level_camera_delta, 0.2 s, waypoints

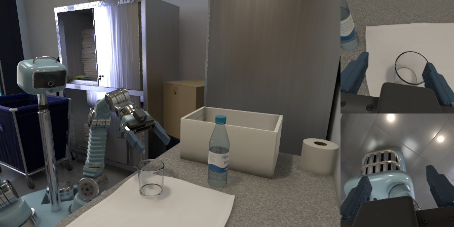R -682 397 604, 0 100 0, -97 0 -25, 94. L -50 269 688, 60 51 -62, -72 2 -69, 94. Camera 1322, 0 24 97, 100 0 0

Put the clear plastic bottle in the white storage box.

R500500500500500500500 L584454537485488484501
